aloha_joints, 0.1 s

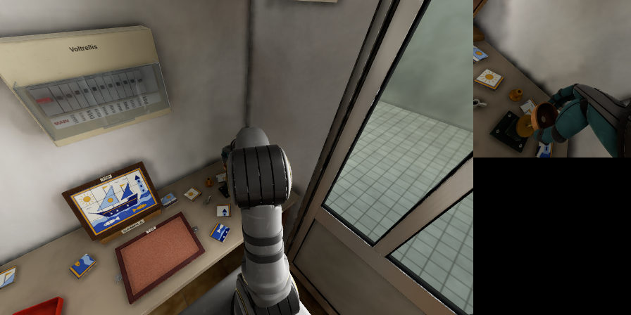R joints 10 14 -23 109 44 30 -59, 484 -193 160, 0 0 -100, 99 -10 0, 46, tips 13 8 104, 20 66 105, 5 66 105. Torso joints 540. Base. Camera 8 110 699, 61 -43 -67, -58 -82 0
[0.182, 0.251, -0.408, 1.908, 0.774, 0.530, -1.034, 0.57, 0.013, 0.008, 0.104, 0.020, 0.066, 0.105, 0.005, 0.066, 0.105, 0.540, 0.000, 0.000, 0.000]

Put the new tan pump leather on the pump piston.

[0.187, 0.261, -0.401, 1.910, 0.790, 0.521, -1.050, 0.39, 0.013, 0.017, 0.105, 0.019, 0.062, 0.104, 0.005, 0.061, 0.104, 0.540, 0.000, 0.000, 0.000]
